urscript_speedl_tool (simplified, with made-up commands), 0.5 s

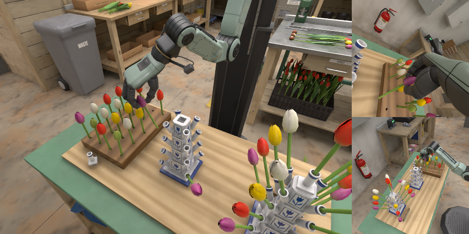R -126 393 541, -15 97 20, -89 -4 -45, 21, tips 20 35 148, 31 76 150, 8 74 149, -13 50 73. Camera 1431, -1 66 76, 100 2 0

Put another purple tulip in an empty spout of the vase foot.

speedl(in_tool([0.120, 0.145, -0.012, 0.40, 0.18, -0.38]), a=5)
rq_move(241)
set_thumb([0.000, 0.000, 0.000])
set_index([0.000, 0.000, 0.000])
set_middle([0.000, 0.000, 0.000])
set_ring([0.000, 0.001, -0.002])
